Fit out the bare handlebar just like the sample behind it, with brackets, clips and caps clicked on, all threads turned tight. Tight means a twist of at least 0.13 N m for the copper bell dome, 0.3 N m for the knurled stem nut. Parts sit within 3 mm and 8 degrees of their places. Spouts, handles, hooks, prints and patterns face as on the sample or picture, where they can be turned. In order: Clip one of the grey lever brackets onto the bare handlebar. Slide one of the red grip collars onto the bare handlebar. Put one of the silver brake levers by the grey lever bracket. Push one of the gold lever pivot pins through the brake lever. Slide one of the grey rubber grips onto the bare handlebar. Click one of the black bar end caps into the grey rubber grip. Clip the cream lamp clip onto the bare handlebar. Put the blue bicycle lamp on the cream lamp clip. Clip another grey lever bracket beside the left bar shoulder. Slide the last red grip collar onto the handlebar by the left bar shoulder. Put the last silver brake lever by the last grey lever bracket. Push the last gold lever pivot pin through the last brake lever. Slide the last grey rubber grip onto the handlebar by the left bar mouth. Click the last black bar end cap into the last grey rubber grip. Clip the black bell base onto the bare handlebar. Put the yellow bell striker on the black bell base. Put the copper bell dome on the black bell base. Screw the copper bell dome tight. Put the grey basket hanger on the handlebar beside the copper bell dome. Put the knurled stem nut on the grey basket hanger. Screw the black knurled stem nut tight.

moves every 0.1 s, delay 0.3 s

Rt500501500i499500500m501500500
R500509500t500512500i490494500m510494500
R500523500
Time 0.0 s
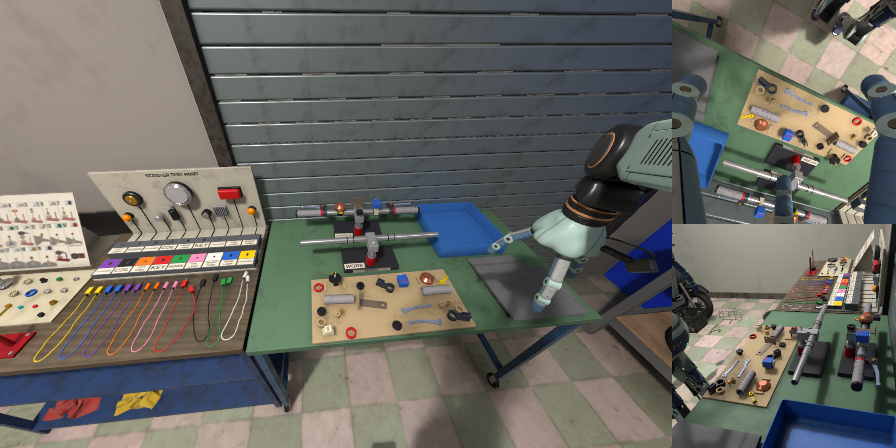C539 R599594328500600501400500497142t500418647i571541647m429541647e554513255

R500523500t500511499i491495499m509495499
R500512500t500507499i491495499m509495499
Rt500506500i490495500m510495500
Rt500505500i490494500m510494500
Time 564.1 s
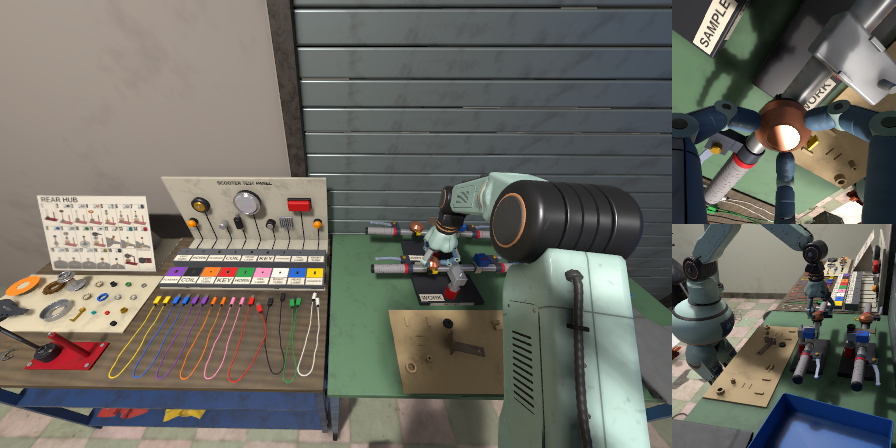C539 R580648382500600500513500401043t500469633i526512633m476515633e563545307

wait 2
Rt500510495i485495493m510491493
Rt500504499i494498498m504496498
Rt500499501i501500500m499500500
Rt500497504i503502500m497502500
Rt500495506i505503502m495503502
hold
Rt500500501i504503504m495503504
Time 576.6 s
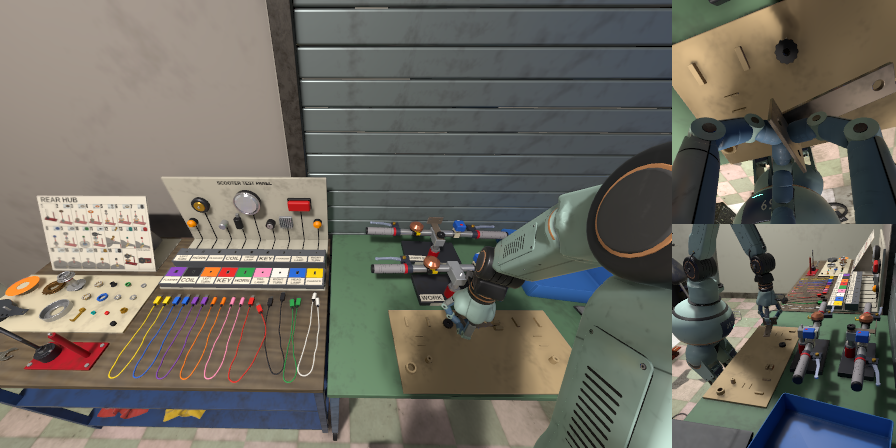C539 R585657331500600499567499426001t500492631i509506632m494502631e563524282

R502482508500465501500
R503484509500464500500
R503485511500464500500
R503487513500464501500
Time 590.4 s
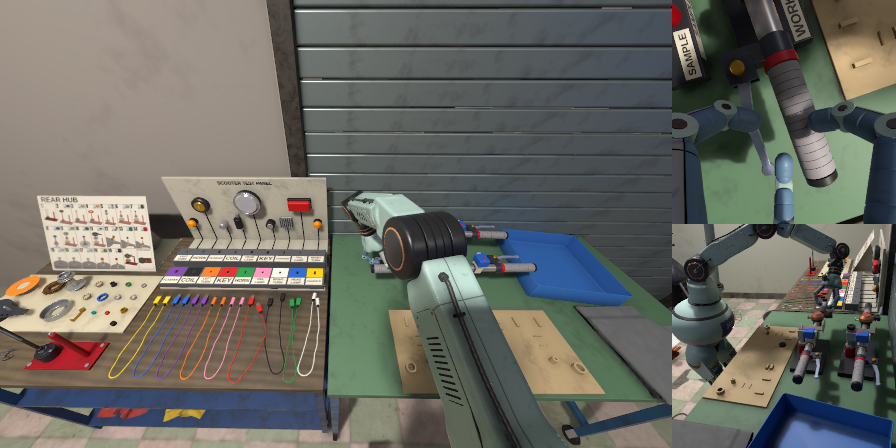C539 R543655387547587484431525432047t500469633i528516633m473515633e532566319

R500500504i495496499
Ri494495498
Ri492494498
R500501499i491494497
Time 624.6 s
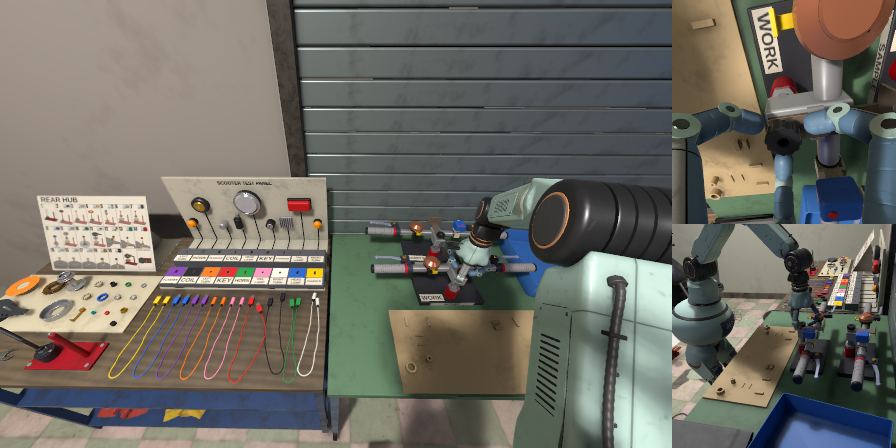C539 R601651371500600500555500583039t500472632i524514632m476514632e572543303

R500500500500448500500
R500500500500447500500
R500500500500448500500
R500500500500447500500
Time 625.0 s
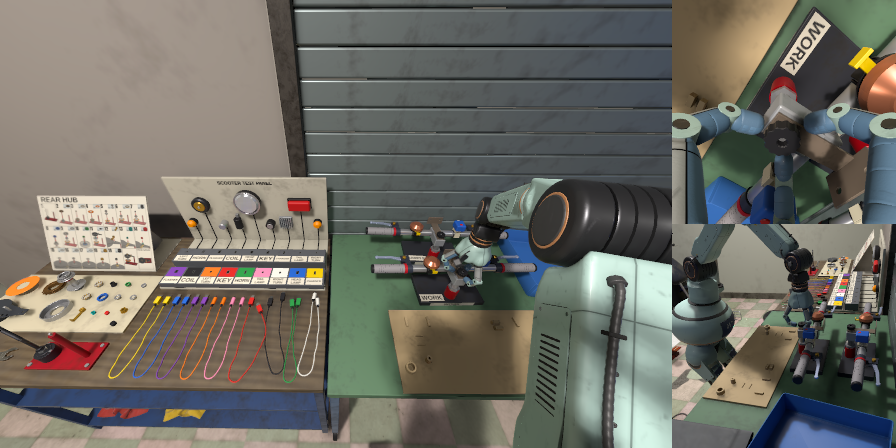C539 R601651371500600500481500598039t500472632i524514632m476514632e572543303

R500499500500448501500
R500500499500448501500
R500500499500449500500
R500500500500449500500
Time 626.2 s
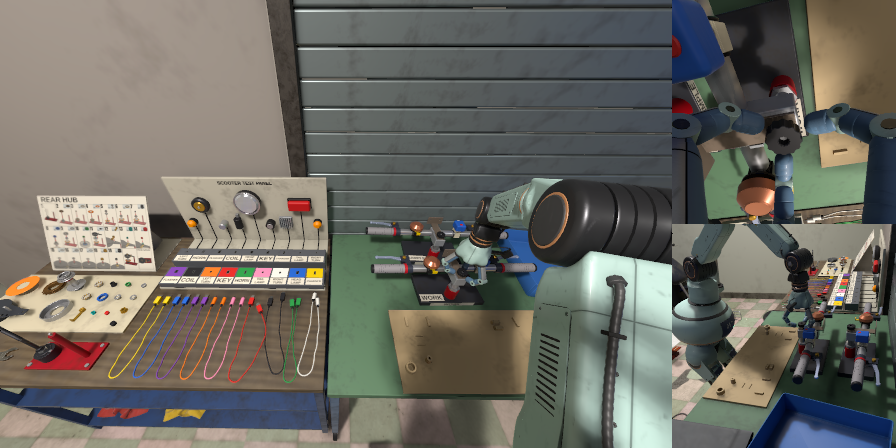C539 R601651371500600500438499421039t500472632i524514632m476514632e572543303

hold
hold
hold
R500501500
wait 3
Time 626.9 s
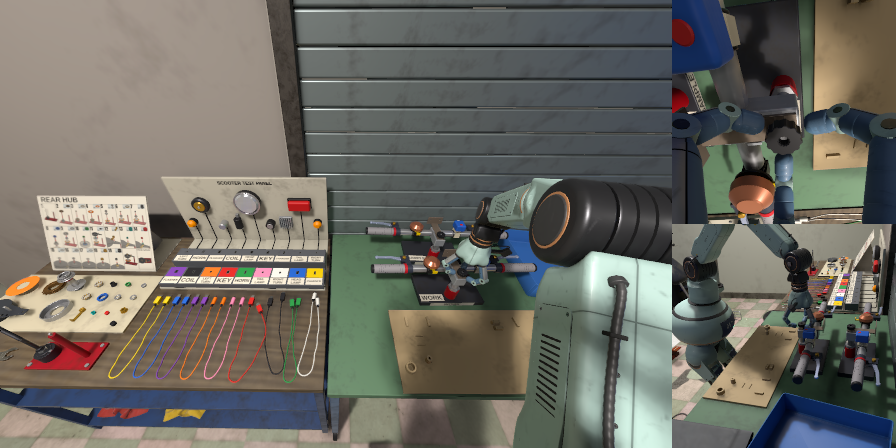C539 R601651371500600500442500419039t500472632i524514632m476514632e572542302

Rt500506500i496498500m504498500
hold
Ri496498500m504498500
Rt500500501i496498500m504498500
Rt500497500i496498500m504498500
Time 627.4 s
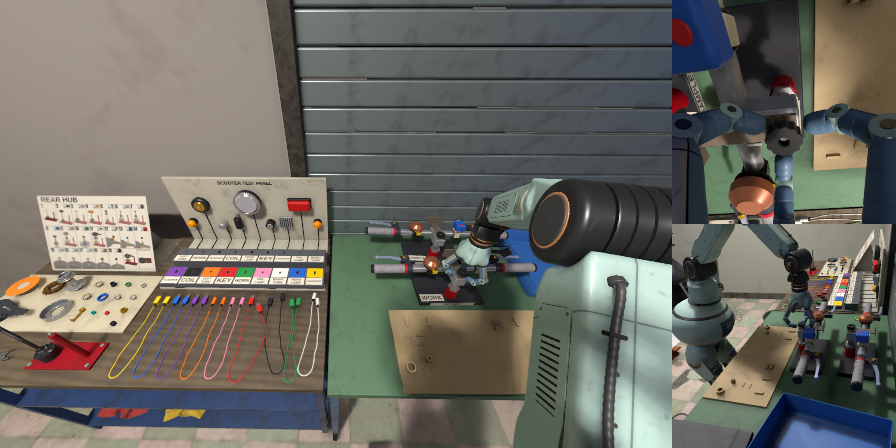C539 R601651371500600500442500419035t500475632i523513632m477513632e573542302

Ri496498500m504498500
Rt500499500i500499500m500499500
Rt500508496i491495494m508495494
R500501500t500515492i483490487m517490487
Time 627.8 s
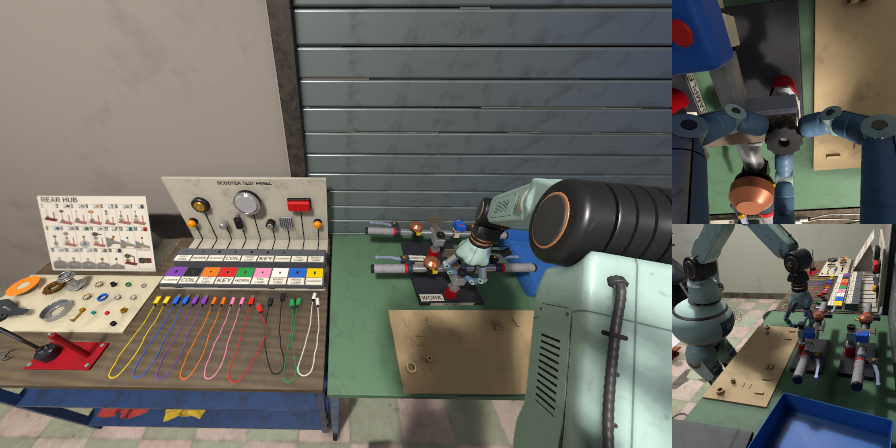C539 R601651371500600500442500419029t500475632i519511633m482511633e573542303

Rt500518489i477487480m523487481
Ri478487482
Rt500515491m521488483
Ri479488483
Rm521489484
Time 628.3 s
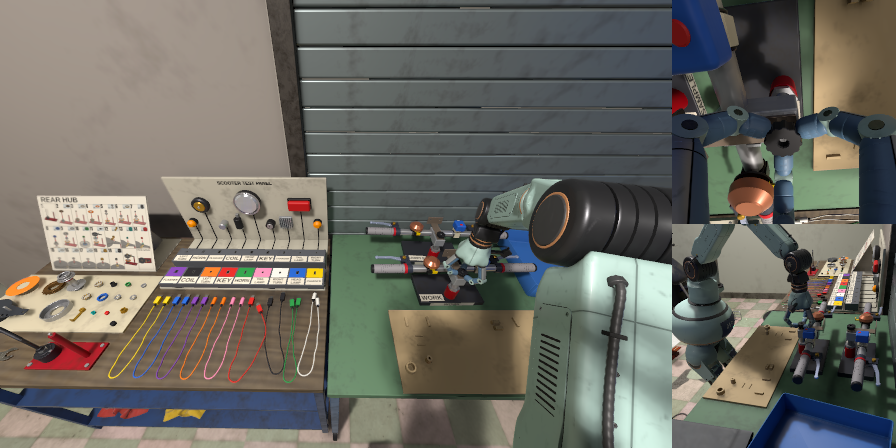C539 R601651371500600500442500419024t500479631i517510631m483509631e572542302

R500499500500511500500
R500499500499532500500
R500499500499547500500
R500499500500552500500
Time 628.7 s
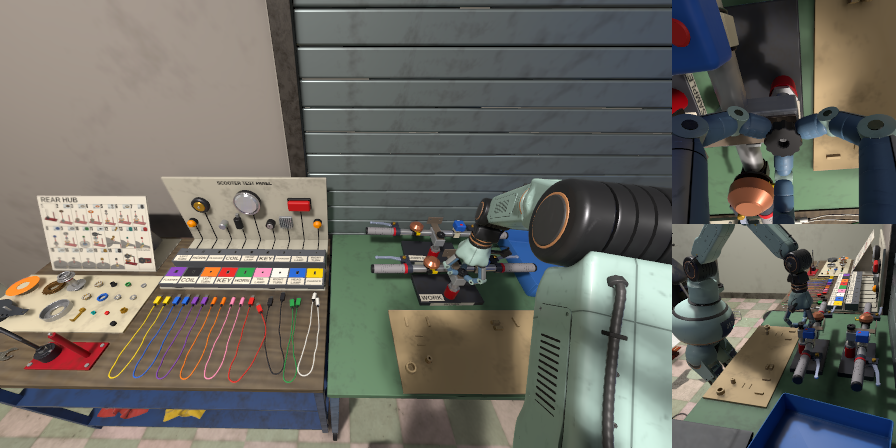C539 R601651371500600500440500420023t500479631i517510631m484509631e572542302

R500499500500552499500
R500499500500553499500
R500499500500552500500
R500499500500552500500
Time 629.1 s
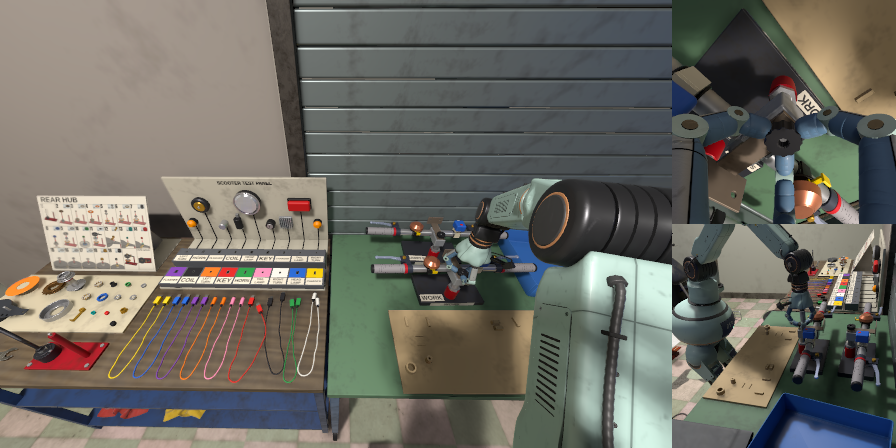C539 R601651371500600500403500476023t500479631i517509631m484510631e573543302

R499499500500552500500
R499499500500552500500
R499499500500552500500
R499499499500553500500
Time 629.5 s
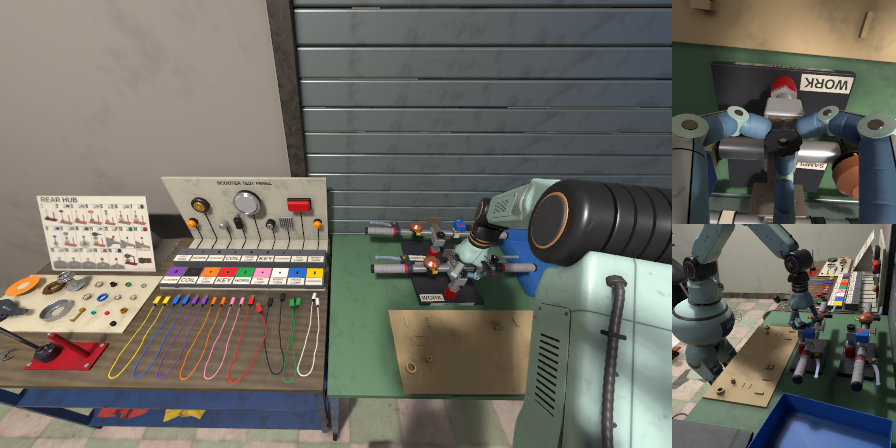C539 R601651371500600500409500542023t500479631i517509631m484510631e572543303

R499499499500553500500
R499499500500552500500
R499499500500552500500t500515490i478489483m520488483
R499499500500551500500
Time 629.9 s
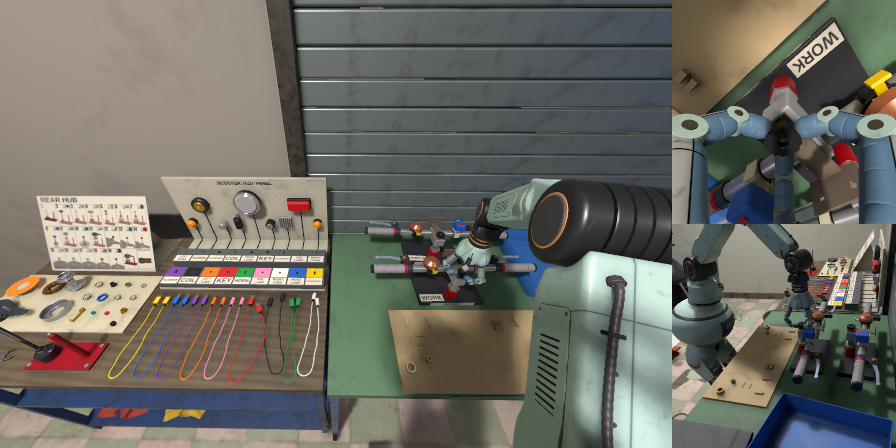C539 R601651371500600500475500597023t500479631i517509631m484510631e572543302

R499499500500552500500
R499499500500552499500
R499499500500552499500
R499498500500553500500
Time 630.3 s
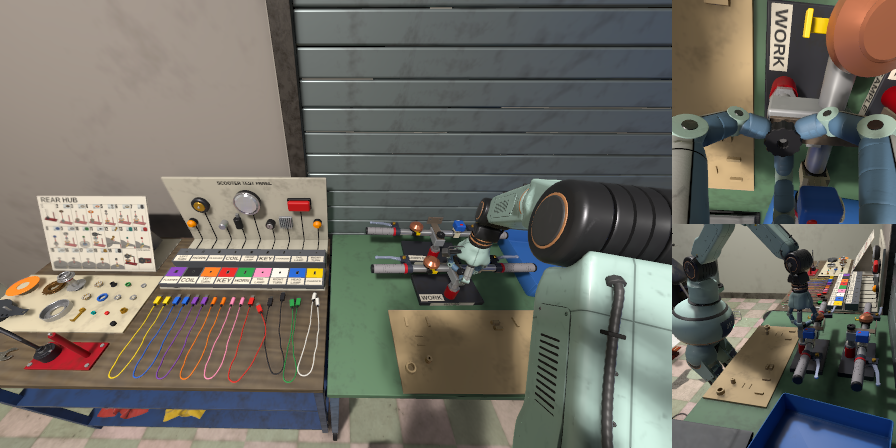C539 R601651371500600500550500586023t500479631i517510631m483509631e573543303

R499498500500553500500
R499499500500552499500
R499498500500553499500
R499498500500552500500
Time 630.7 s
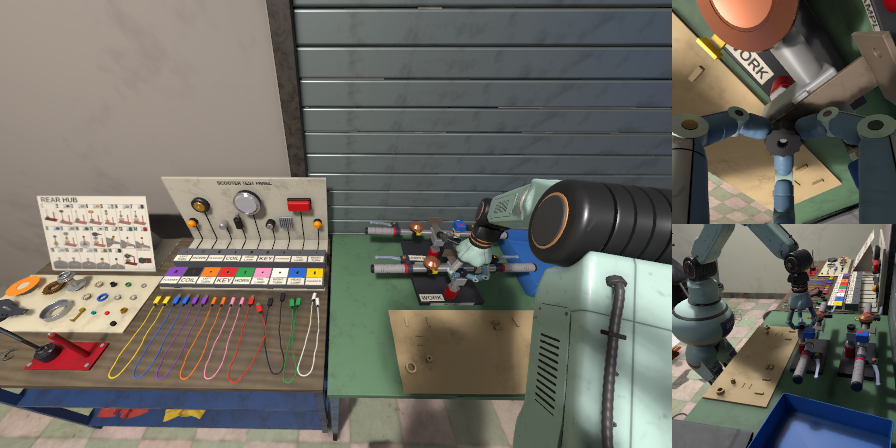C539 R602651371500600500596500526023t500479631i517510631m484509631e573543303

R499498500500552500500
R499498500500552499500
R499498500500553499500
R499498500500552499500
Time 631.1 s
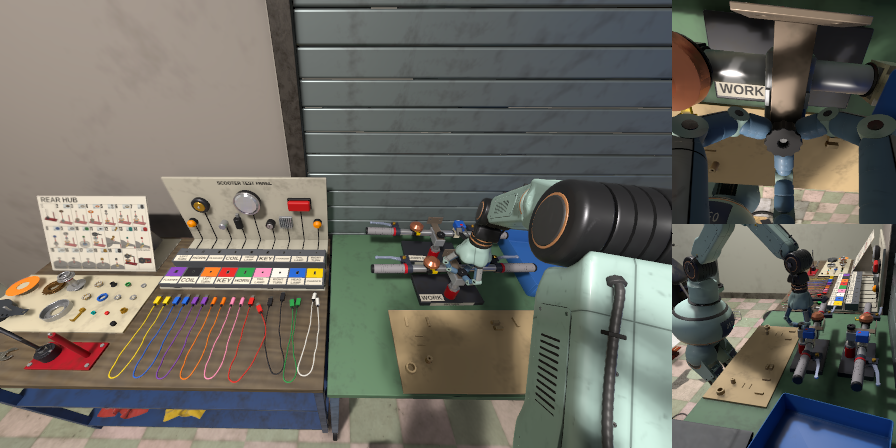C539 R601651370500600500591500459023t500479631i517510631m484510631e573543303

R499498500500552499500
R499498500500552500500
R499498500500540500500
R500498500500519500500
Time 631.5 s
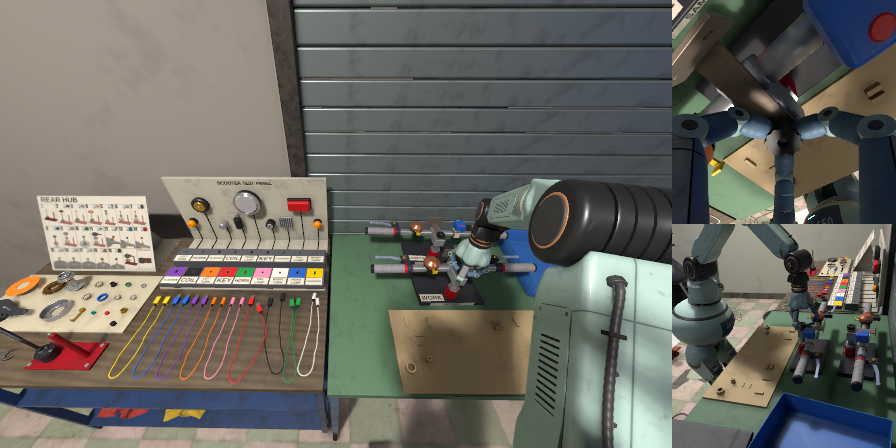C539 R601651370500600500526500404023t500479631i517510631m484510631e572543302

R500498500500505500500
hold
hold
hold
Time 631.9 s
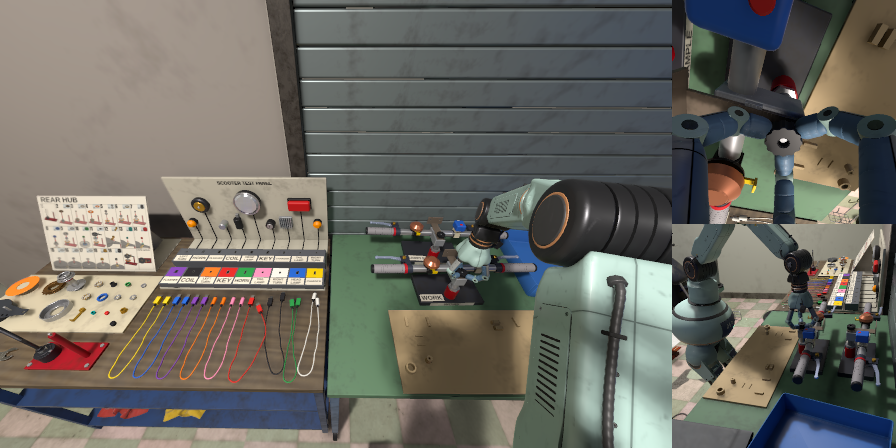C539 R601651370500600500480500402023t500479631i517510631m484510631e572543302

hold
R500497500
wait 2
Rt500508496i487494493m511493493
Rt500499500i499500500m501500500
R500497500t500498500i501501500m499501500
Rt500496499i503502499m497502499
Rt500495500i505503499m495503499
Rt500495501m494503500
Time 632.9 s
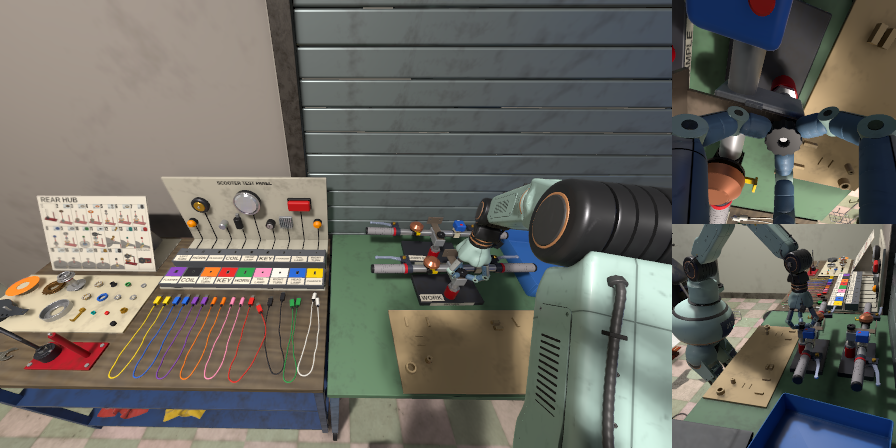C539 R601651370500600500480500402025t500479632i518510633m483510632e572542302

Rt500498501m496502501
hold
R500500500500488500500
R500500500500468500500
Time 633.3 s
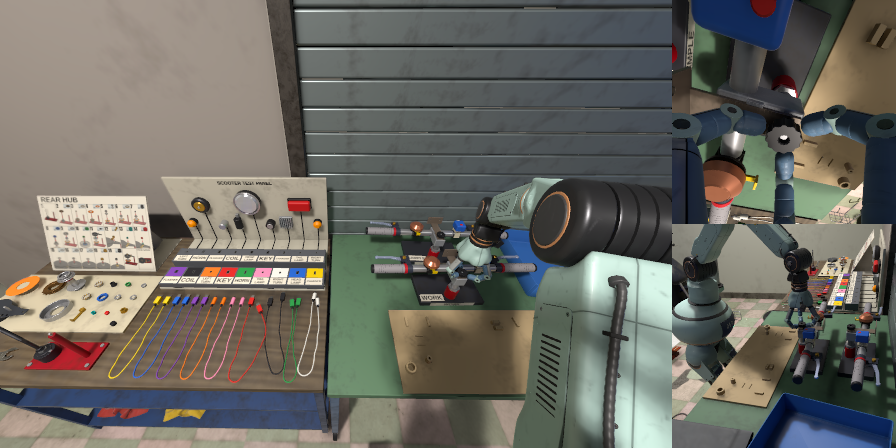C539 R601651371500600500480500402034t500474631i521513632m479512631e572542302

R500500500500453500500
R500500500500448500500
R500500500500449500500
R500500500500449500500
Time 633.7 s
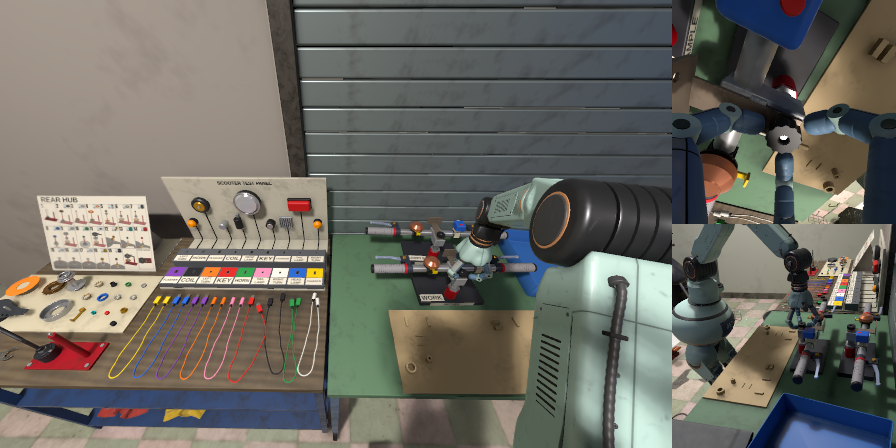C539 R601651371500600500502500400038t500473632i524514632m476514632e572542302

R500500500500448501500
R500500500500448501500
R501500500500448500500
R500500500500448500500
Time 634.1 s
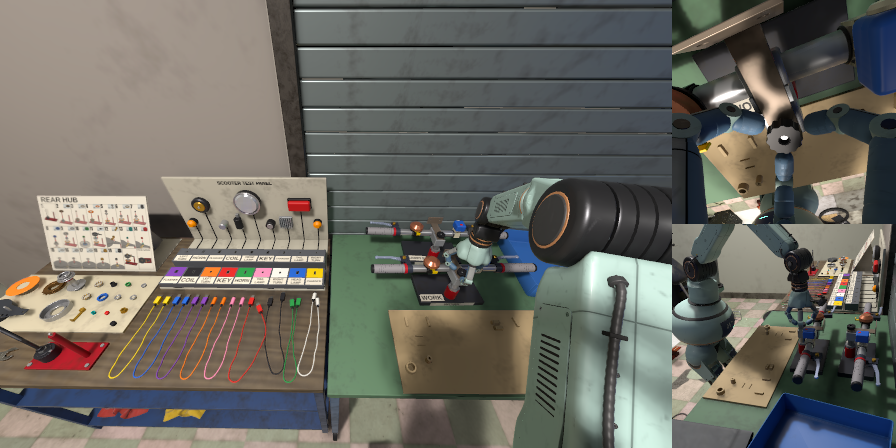C539 R601651371501600500572500431038t500473632i524514632m476514632e572542302

R500500501500448501500
R500500501500448501500
R500500500500448500500
R500500500500448500500
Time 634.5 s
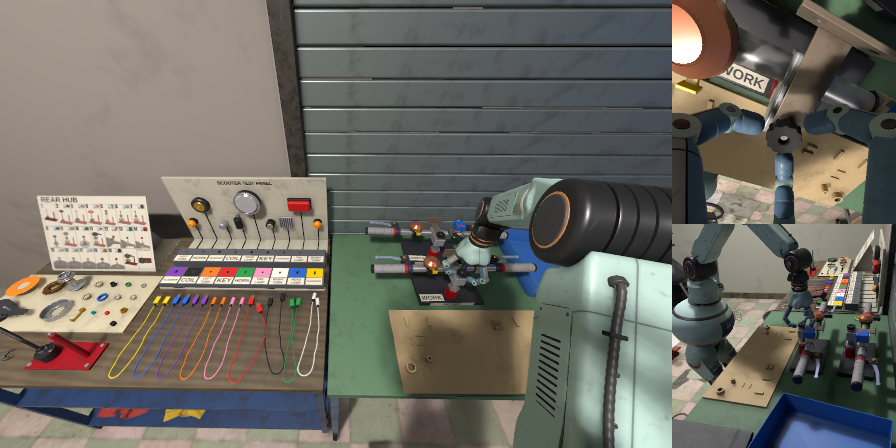C539 R601651371500600500600500501038t500473632i524514632m476514632e572542302

R500500500500448500500
R500500500500448501500
R499500500500449501500
R500500500500449500500
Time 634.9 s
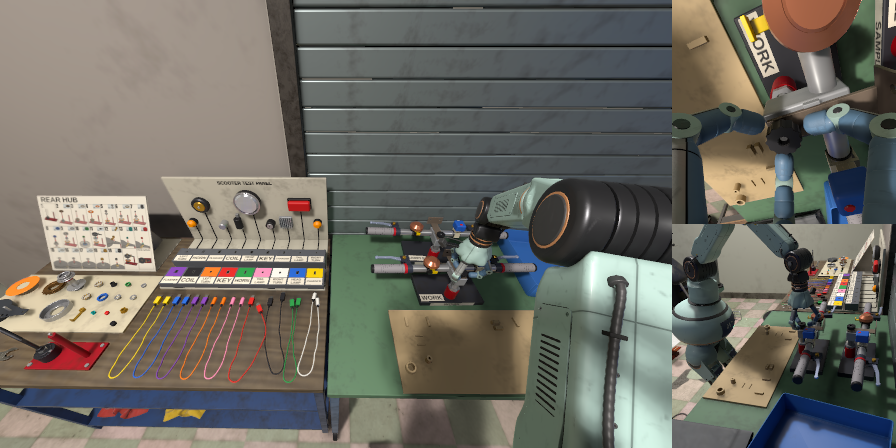C539 R601651371500600500570500571038t500473632i524514632m476514632e572542302

R500500500500448500500
R499500500500447500500
R499500500500447500500
R500500500500449500500
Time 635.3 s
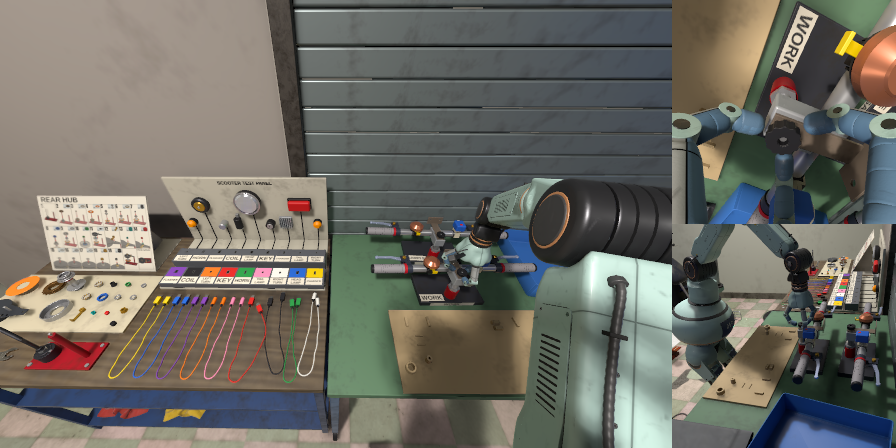C539 R601651371500600500501500600038t500473632i524514632m476514632e572542302

R500500500500448501500
R500500500500448501500
R500500500500448500500
R500500500500448500500
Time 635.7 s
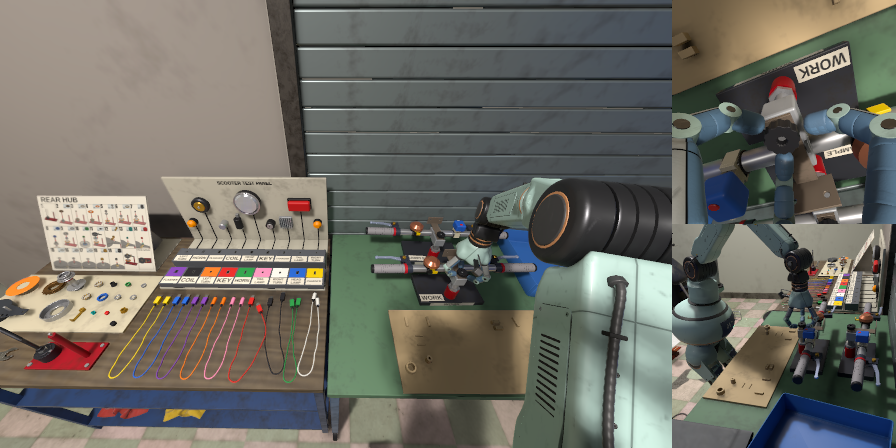C539 R601651371500600500437500577038t500473632i524514632m476514632e572542302

R500500500500447500500
R500500499500448500500
R500500499500449500500
R500500500500448501500
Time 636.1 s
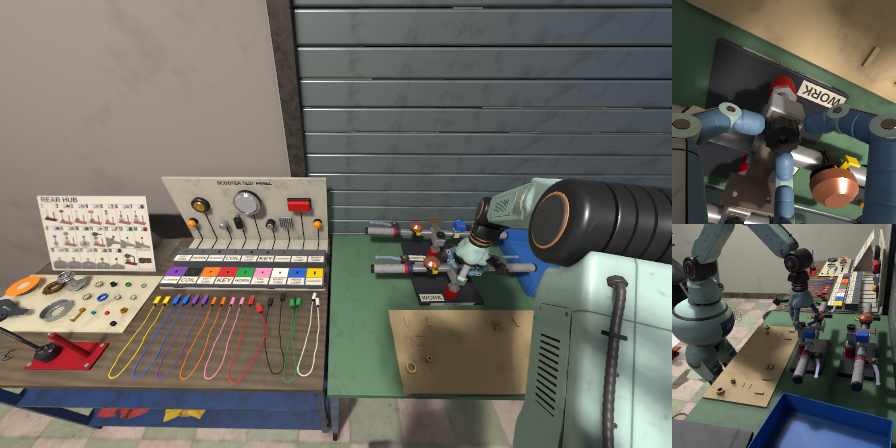C539 R601651371500600500400500500038t500473632i524514632m476514632e572542303

R500500500500460501500
R500500500500480500500
hold
hold
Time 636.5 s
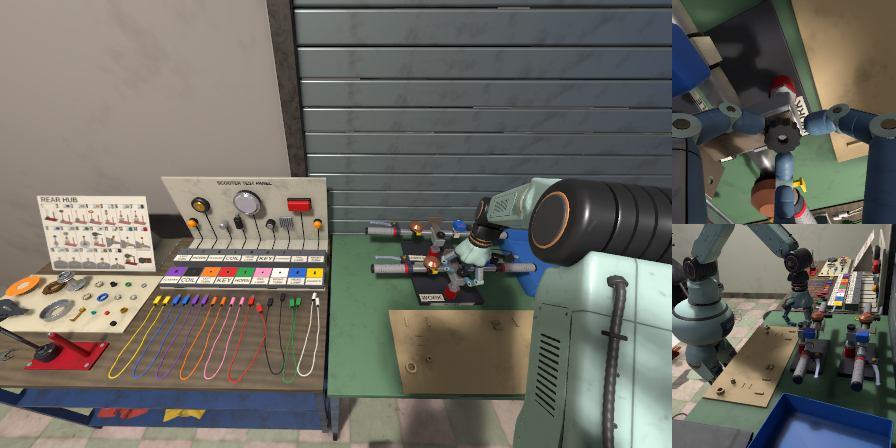C539 R601651371500600500428500430038t500473632i524514632m476514632e572542303

hold
hold
hold
R500501500
R501502500
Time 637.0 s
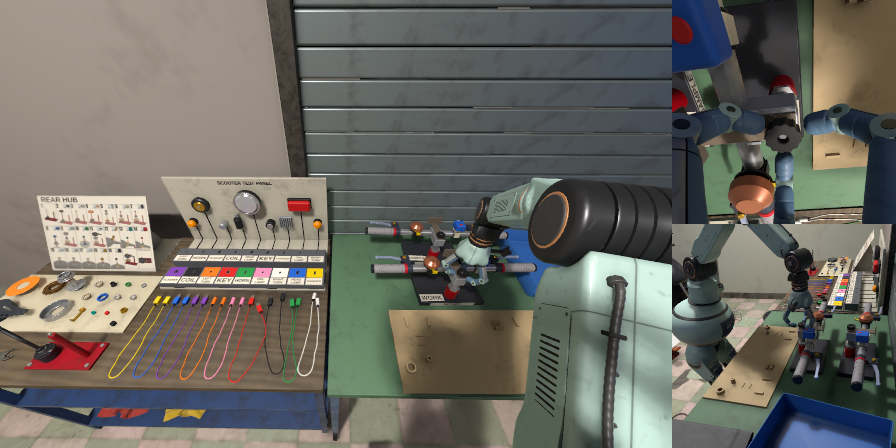C539 R601651371500600499442500419038t500473632i524514632m476514632e572542302

hold
R500500500
hold
Rt500506500i496498500m504497500
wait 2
Rt500498500i496498500m504498500
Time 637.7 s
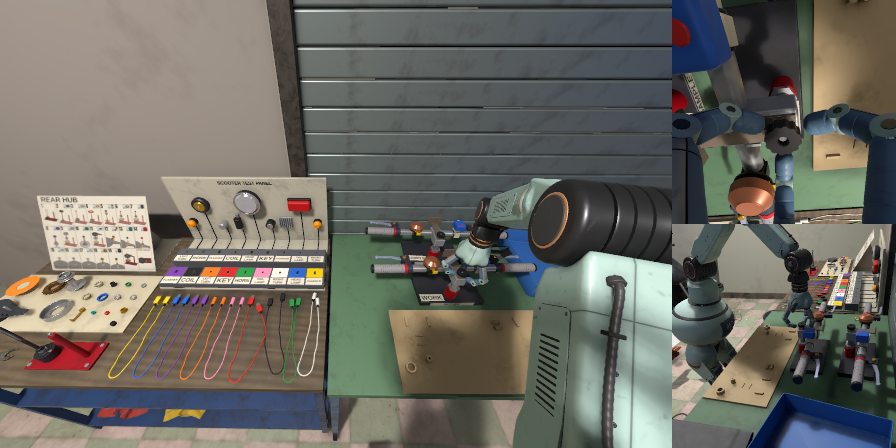C539 R601651371500600499441500419038t500473632i524514632m476514632e572543303

Rt500498500i496498500m504498500
Ri496498500m504498500
Rt500503499i497498498m504498498
Rt500510495i488493492m513493491
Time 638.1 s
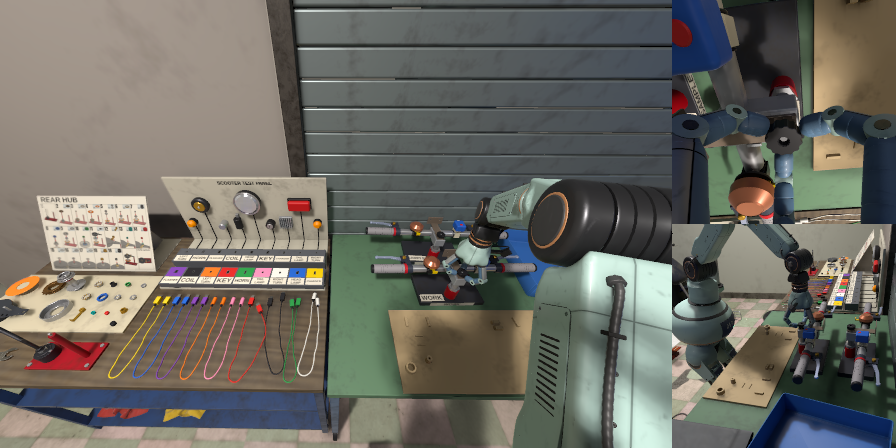C539 R601651371500600500441500419030t500477633i520512632m480511632e572543303

Rt500517490i480488484m520489483
Rt500517489i478487482m522488481
Rt500516490m521488482
Ri479488483m521488483
R500499500500503500500
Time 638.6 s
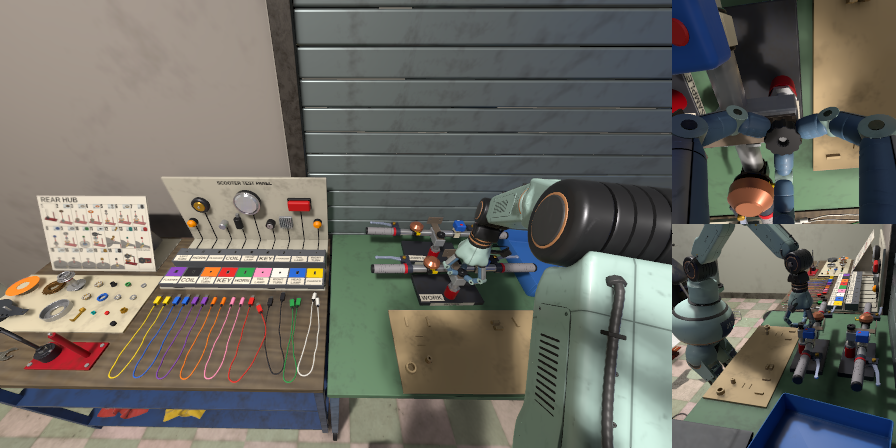C539 R601651370500600499441500419024t500478631i517510631m484509631e572543303

R500499500500521500500
R500499500500541500500
R500499500500551500500
R500499500500551500500
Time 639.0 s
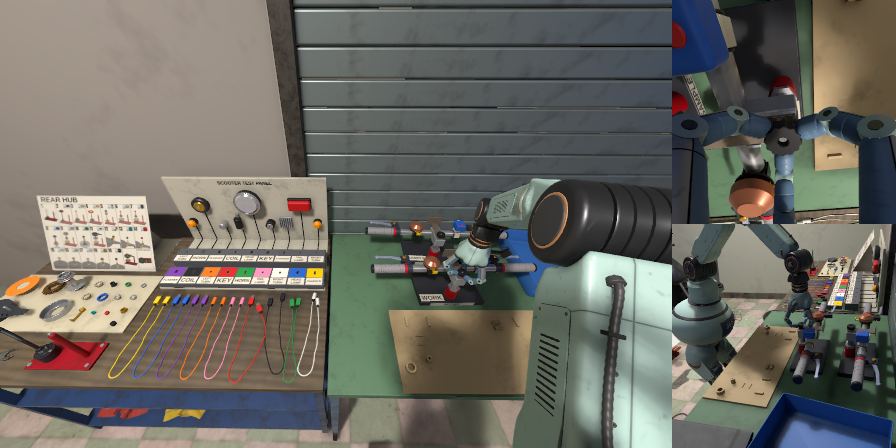C539 R601651370500600499437500422024t500479631i517510631m484510631e572543303

R500499500500551500500
R500499500500553499500
R500499500500551499500
R500499500500551500500
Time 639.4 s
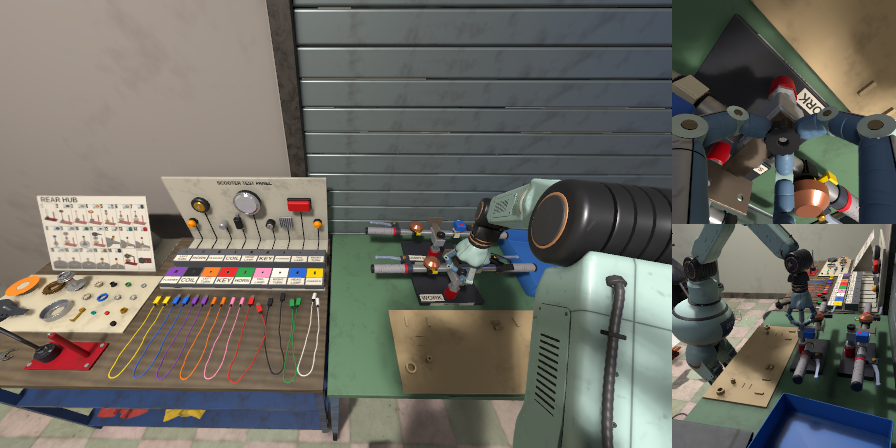C539 R601651371500600500401500485024t500479631i517510631m484510631e573543303

R500499500500553500500
R500499499500553500500
R500499499500552500500
R499499499500552500500
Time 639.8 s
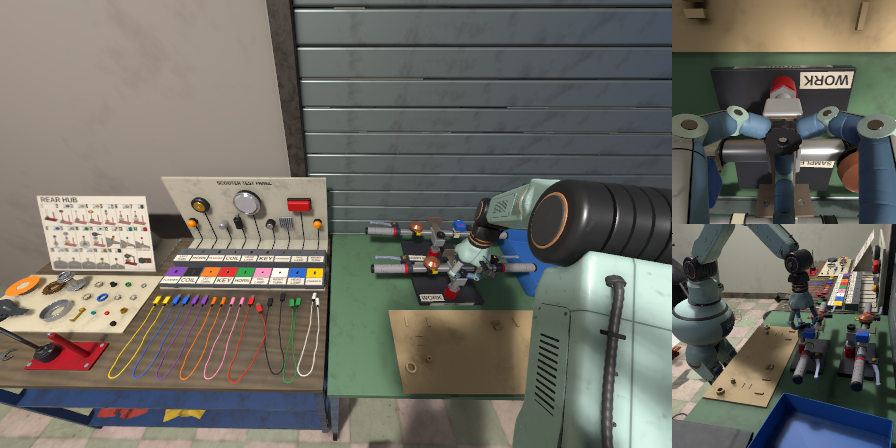C539 R601651371500600500419500559024t500479631i517510631m484510631e572543303

R499498499500552500500i478490483m520488484
R499498499500551499500
R499499499500553499500
R499499500500552500500
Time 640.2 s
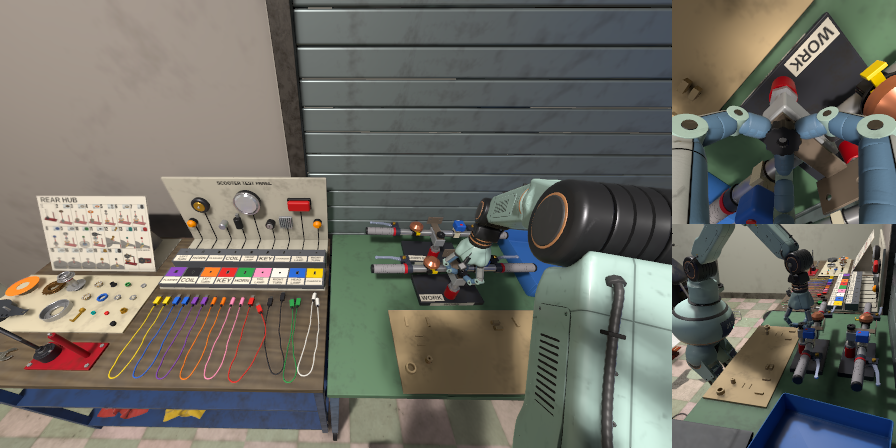C539 R601651371500600500484500599024t500479631i517510631m484510631e572543303

R499498500500552500500
R499498500500551499500
R499499500500552499500
R499498500500553500500
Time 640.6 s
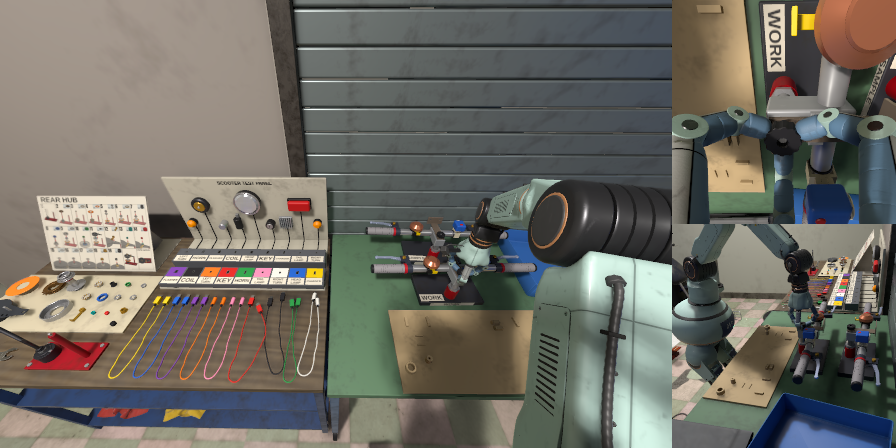C539 R601652371500600500558500581024t500479631i516511631m483509631e573543303

R499498500500553500500
R499498500500552499500i480488483m522488483
R499498500500551499500
R499498500500551499500
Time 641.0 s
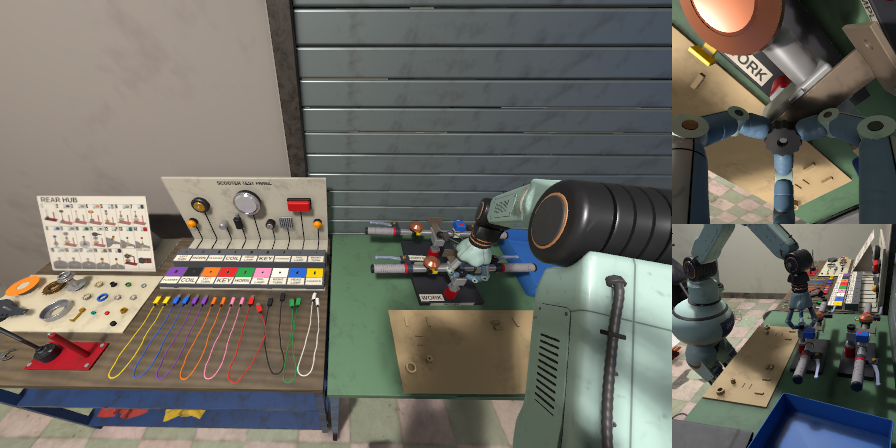C539 R602651371500600500599500517024t500479631i516511631m483509632e573543303

R499498500500552499500
R499498501501553500500
R499498501501551500500
R499498500500552499500
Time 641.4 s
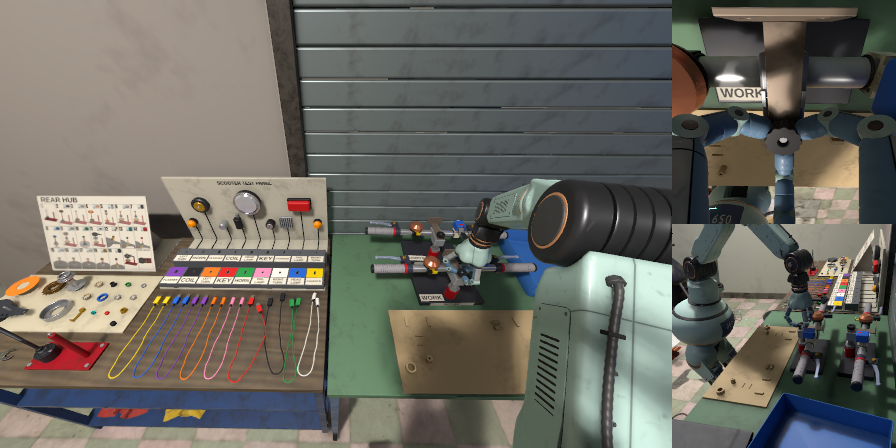C539 R601652370500600499582499443024t500479631i517510631m484510632e573543303

R499498500499552499500
R499498501500549500500
R500498500500531500500
R500498500
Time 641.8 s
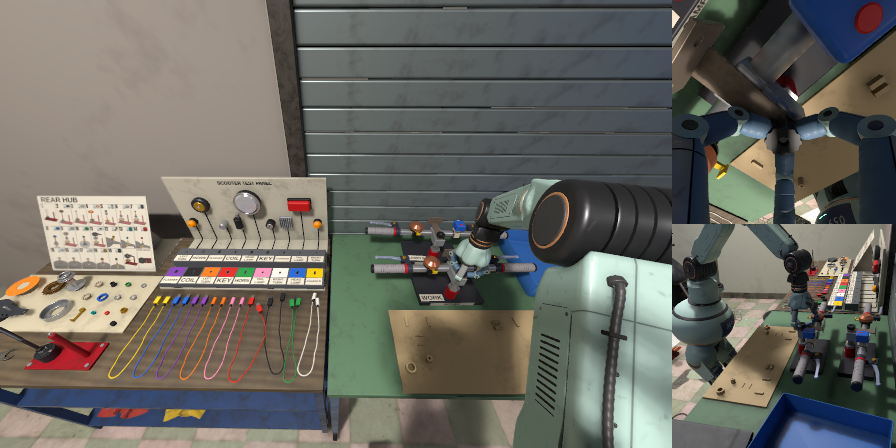C539 R601652370500600500518500402024t500479631i517510631m484510632e572543302

hold
Ri478489483m521488483
Rt500511493i483492488m516490488
Rt500504498i493497497m506496497
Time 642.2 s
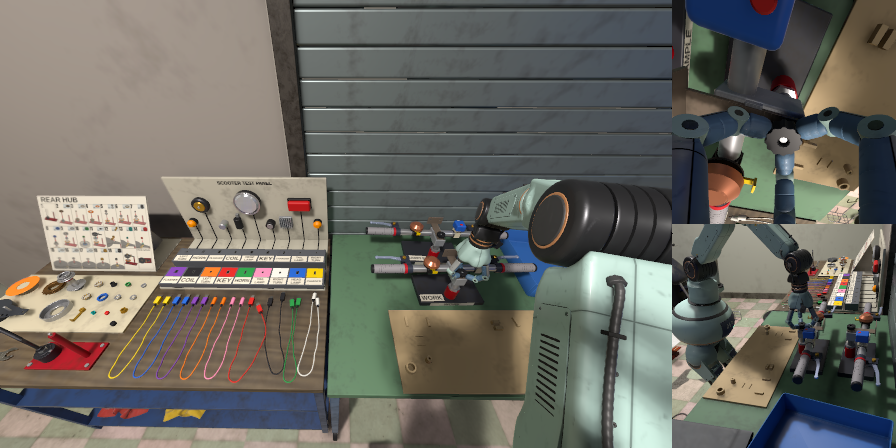C539 R601652370500600500482500402024t500479631i517510631m484510632e573543303

Rt500499500i501500500m499500500
Rt500497500i502501500m498501500
Rt500495499i503502499m497502499
Rt500494500i505503499m494503499
Rt500497501i505502500m494503500
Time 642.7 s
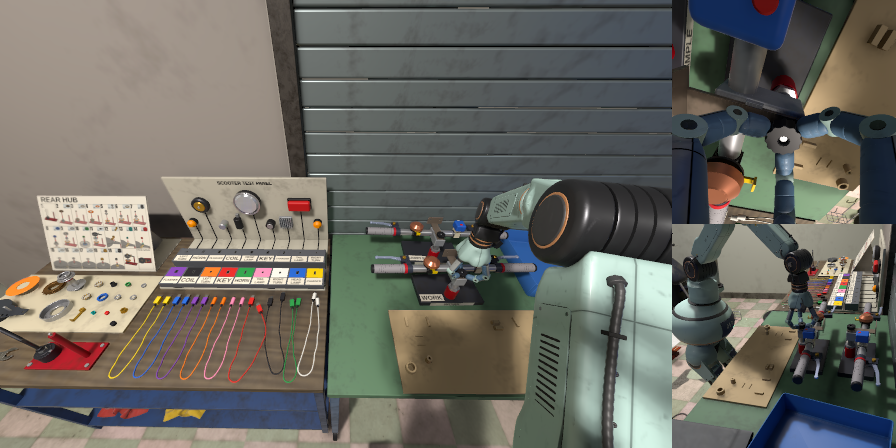C539 R601651371500600500482500402027t500477632i519511632m482511633e573543303

Ri503501501m496502501
hold
hold
R500500500500497500500
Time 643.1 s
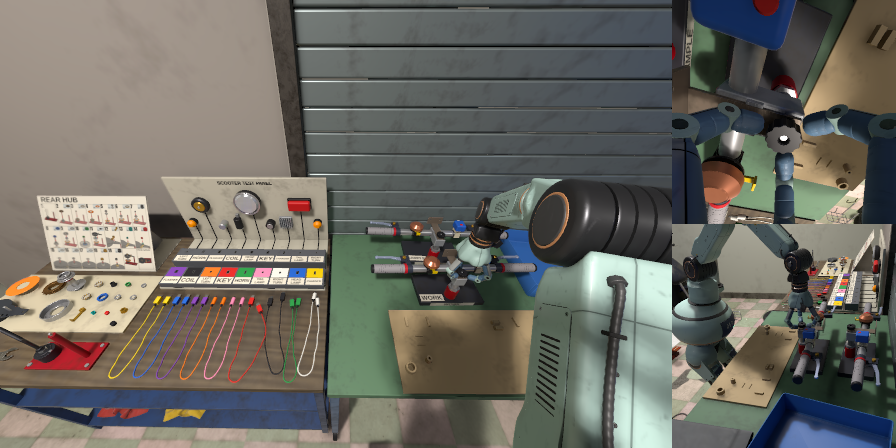C539 R601651371500600500482500402038t500472632i523514632m477514632e573542303

R500500500500479500500
R500500500500459500500
R500500500500450500500
R500500500500448500500
R500500500500449501500
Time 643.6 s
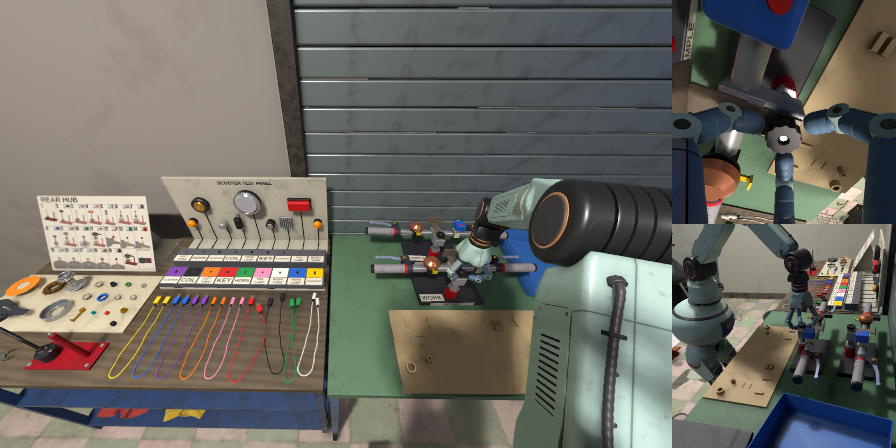C539 R601651371500600500495500400039t500473633i524514632m476514633e572543303

R501500500500448501500
R501500500500447501500
R500500500500448500500
R500500501501448500500
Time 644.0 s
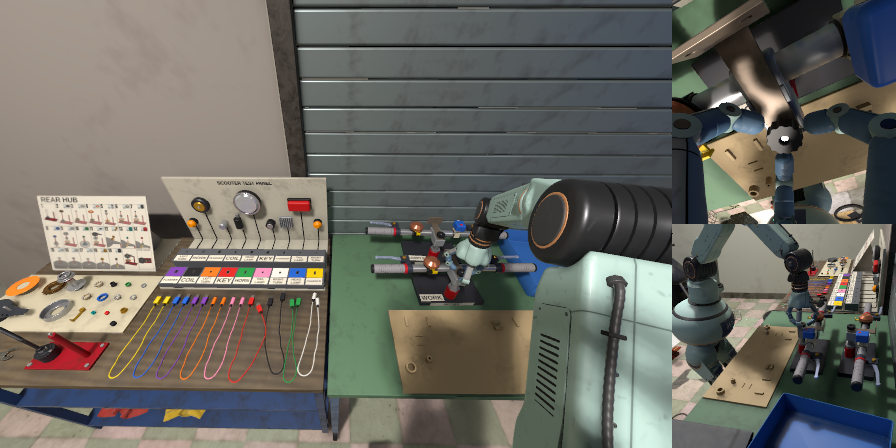C539 R601651371500600500565500424039t500473633i524514632m476514633e572542303

R500500501500449501500
R500500500500449501500
R500500500500449500500
R500500500500448500500
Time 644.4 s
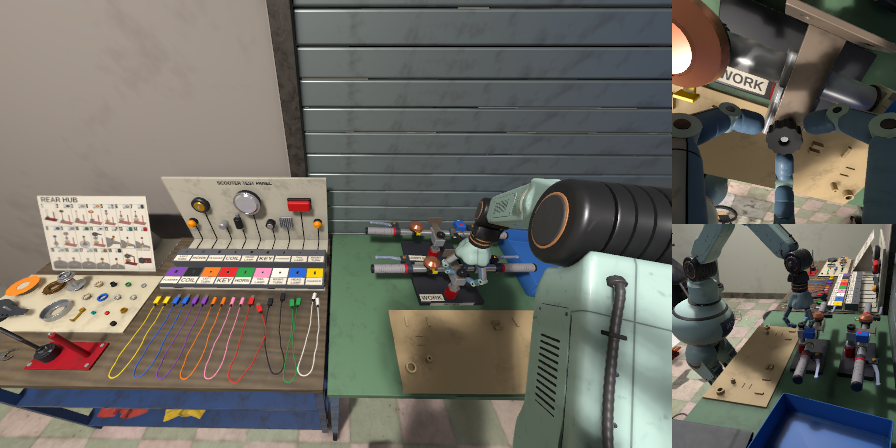C539 R601651371500600500600500493039t500473633i524514632m476514633e572542302

R500500500500448500500
R500500500500448501500
R499500500500449501500
R499500500500448500500
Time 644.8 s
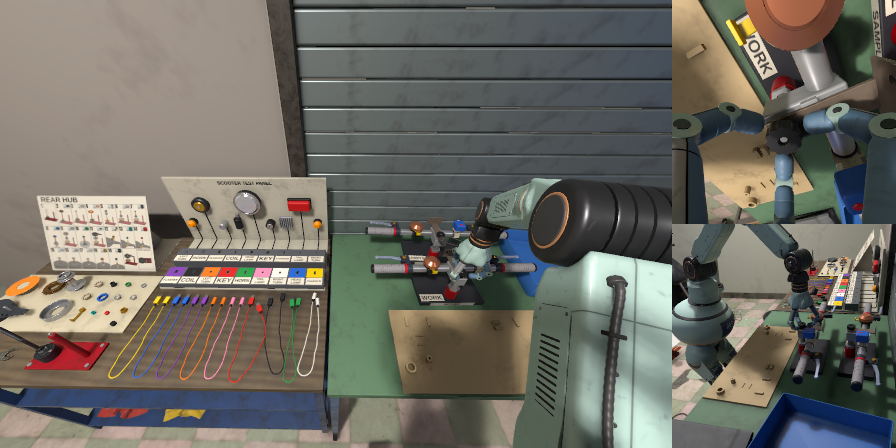C539 R601651371500600500576500565039t500473633i524514632m476514633e572543303

R500500500500448500500
R500500500500447500500
R500500500500447500500
R500500500500448500500
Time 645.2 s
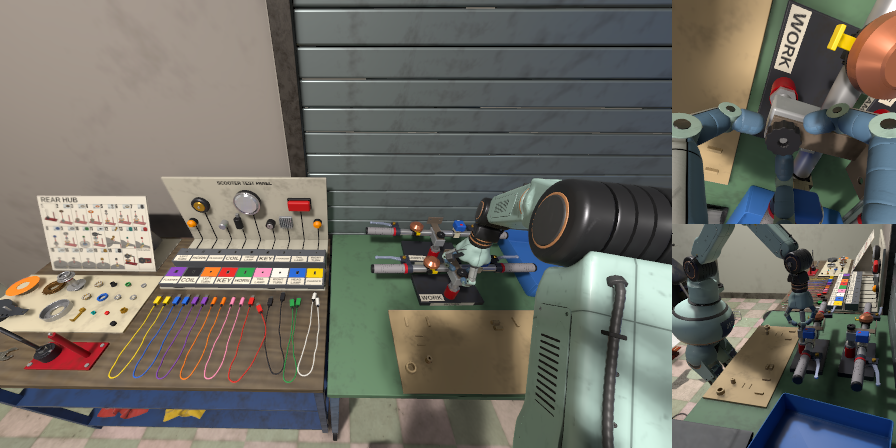C539 R601651371500600500510500600039t500473633i524514632m476514633e572542302

R500500500500449501500
R500500500500448501500
R500500500500448500500
R500500500500448500500
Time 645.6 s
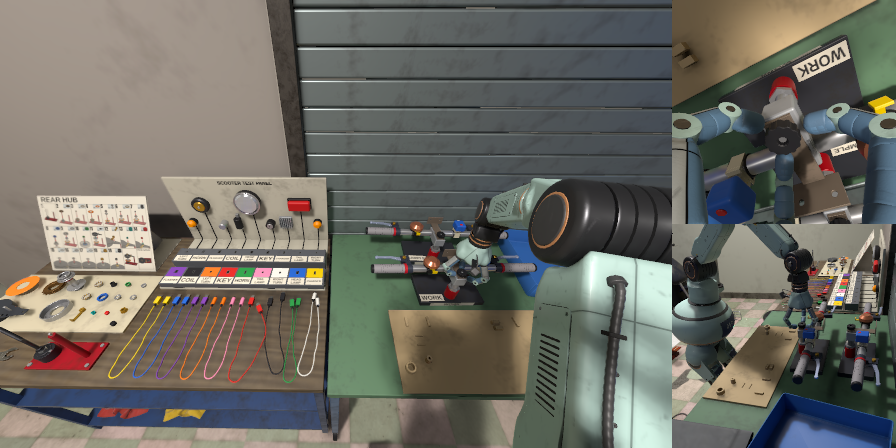C539 R601651371500600500444500583039t500473633i524514632m476514633e572542302

R499500500500448500500
R500500500500448500500
R500500499500449500500
R500500499500448501500
